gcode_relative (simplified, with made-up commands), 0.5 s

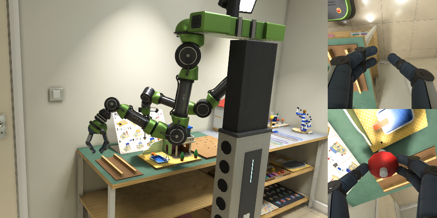R 549 157 218, -3 0 -100, -93 37 3, 47, tips 0 -32 145, 12 32 146, -12 31 146. L 306 570 208, 0 0 -100, 17 99 0, 18, tips 0 18 146, 12 -17 147, -12 -17 147. Base. Camera -936 1049 680, 81 -56 -19, -56 -83 5

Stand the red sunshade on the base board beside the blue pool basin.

T1 G91 G1 X0.0 Y0.5 Z-80.5 A0.1 B0.0 C0.5 S32.1
